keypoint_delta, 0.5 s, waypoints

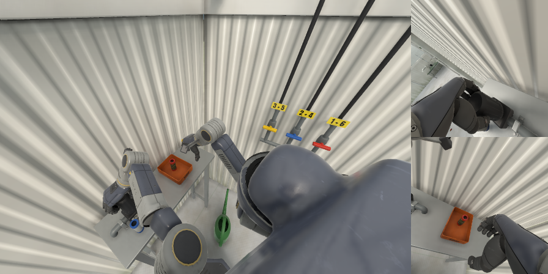R -66 498 421, 0 100 0, -69 0 72, 60, tips 15 9 124, 21 84 125, 4 84 125, -13 84 122, -28 87 109. L -339 575 242, 0 100 0, 88 0 47, 47, tips 15 -16 124, 21 -79 125, 4 -78 125, -13 -71 121, -28 -74 109. Base. Camera 723, 0 68 74, 100 0 0

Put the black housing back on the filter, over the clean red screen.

R499500500t500500500i500500500m500501500r500500500l500500500 L499501501486499442515499558t501469492i500519496m501511497l500500500
